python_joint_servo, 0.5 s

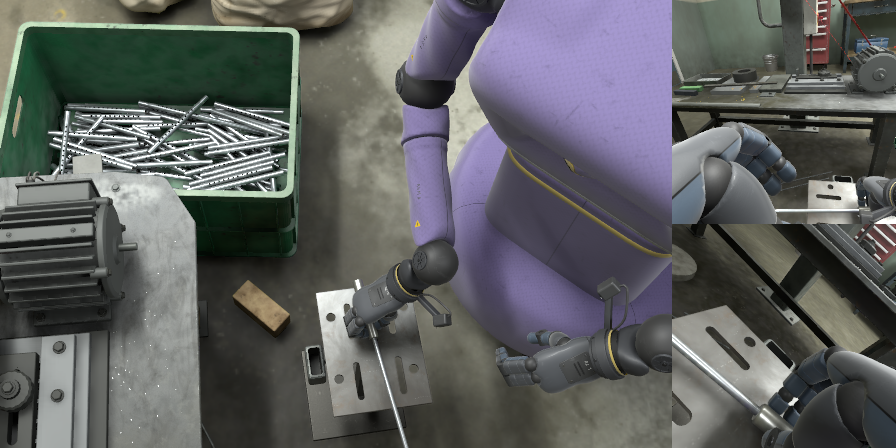R joints 25 14 -42 91 -29 -74 88, 506 -169 306, 1 1 -100, 80 -60 0, 11, tips 17 28 104, 26 55 106, 7 55 106. L joints 59 46 -66 135 26 -56 78, 482 54 570, -14 -54 -83, -97 26 -1, 36, tips 16 -15 105, 26 -66 107, 7 -66 107. Torso joints 26. Camera 924 53 1730, -34 -25 -91, -62 78 2
right.servo_j([0.431, 0.237, -0.737, 1.580, -0.504, -1.293, 1.527])
right.gripper.move(0.011)
right.move_thumb(0.017, 0.028, 0.104)
right.move_index(0.026, 0.055, 0.106)
right.move_middle(0.007, 0.055, 0.106)
left.servo_j([1.024, 0.810, -1.153, 2.360, 0.446, -0.976, 1.364])
left.gripper.move(0.036)
left.move_thumb(0.016, -0.015, 0.105)
left.move_index(0.026, -0.066, 0.107)
left.move_middle(0.007, -0.066, 0.107)
torso.move(0.026)

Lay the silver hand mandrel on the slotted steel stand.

right.servo_j([0.433, 0.230, -0.736, 1.560, -0.511, -1.278, 1.534])
right.gripper.move(0.000)
right.move_thumb(0.020, 0.051, 0.095)
right.move_index(0.026, 0.038, 0.098)
right.move_middle(0.007, 0.046, 0.103)
left.move_thumb(0.017, -0.015, 0.105)
